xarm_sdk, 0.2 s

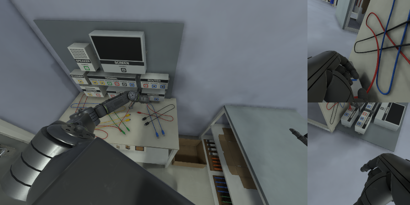R 501 -359 1254, 90 -8 -42, 9 100 0, 61, tips 13 -11 103, 13 89 104, 5 37 63, -9 34 56, -18 33 50. L 563 371 941, 44 23 -87, -45 89 1, 11, tips 14 -23 90, 14 -56 92, 5 -36 62, -8 -34 56, -18 -33 50. Base. Head 30 50. Camera 120 39 1597, 56 32 -76, 50 -87 0
right.set_servo_cartesian([500.8, -359.5, 1253.8, 179.8, 65.1, 174.8])
right.set_gripper_position(642)
right.move_thumb(12.7, -10.6, 103.2)
right.move_index(13.0, 88.8, 103.9)
right.move_middle(4.8, 37.0, 62.7)
right.move_ring(-8.6, 34.0, 55.6)
right.move_little(-18.1, 32.5, 49.9)
left.set_servo_cartesian([563.5, 371.2, 941.1, 179.2, 29.6, -153.5])
left.set_gripper_position(113)
left.move_thumb(14.5, -23.0, 90.1)
left.move_index(14.3, -56.3, 91.5)
left.move_middle(4.8, -36.4, 62.3)
left.move_ring(-8.2, -33.7, 55.6)
left.move_little(-17.9, -32.6, 49.9)
base.move(0.0, 0.0, 0.0)
head.move(30.0, 49.7)

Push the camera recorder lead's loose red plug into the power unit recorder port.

right.set_servo_cartesian([500.9, -359.6, 1253.6, 179.8, 65.1, 174.9])
right.set_gripper_position(641)
right.move_thumb(12.5, -10.3, 103.3)
right.move_index(13.8, 89.0, 104.3)
right.move_middle(4.7, 36.4, 63.2)
right.move_ring(-8.7, 34.0, 56.1)
right.move_little(-17.9, 32.5, 49.8)
left.set_servo_cartesian([527.8, 370.8, 946.6, 179.3, 31.0, -140.4])
left.set_gripper_position(119)
left.move_thumb(14.6, -22.3, 90.6)
left.move_index(14.1, -55.8, 91.5)
left.move_middle(4.7, -36.5, 62.4)
left.move_ring(-8.2, -33.8, 55.1)
left.move_little(-17.3, -32.7, 49.5)
base.move(0.2, 0.1, 0.0)
